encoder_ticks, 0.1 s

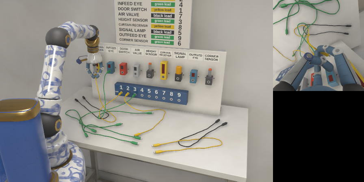R joints 17 22 2 82 1 72 -24, 545 -121 225, 8 2 -100, 98 16 8, 12, tips 0 28 99, 8 0 142, -7 0 142. Torso joints 509. Base. Camera -887 -382 781, 91 2 -41, 1 -100 -2
2237,2298,2071,2980,2064,2868,1771,12,0,28,99,8,0,142,-7,0,142,509,0,0,2048

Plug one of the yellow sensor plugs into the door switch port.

2258,2343,2024,2887,2067,2920,1877,13,0,28,100,-7,-2,133,8,-2,133,509,0,0,2048
